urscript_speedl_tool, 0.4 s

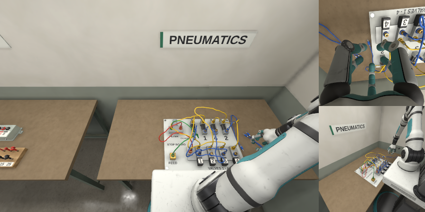R 584 735 319, -7 99 8, -52 -10 85, 50, tips 0 -33 147, 31 -10 146, 19 26 146, -20 27 146, -31 -10 146. Base. Camera 933, 0 77 64, 100 0 0

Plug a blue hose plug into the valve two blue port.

speedl(in_tool([-0.046, -0.009, -0.003, 0.03, 0.01, 0.05]), a=5)
rq_move(175)
set_thumb([0.000, 0.000, 0.000])
set_index([0.000, 0.000, 0.000])
set_middle([0.000, 0.000, 0.000])
set_ring([0.000, 0.000, 0.000])
set_little([0.000, 0.000, 0.000])
set_base([0.000, 0.000, 0.000])
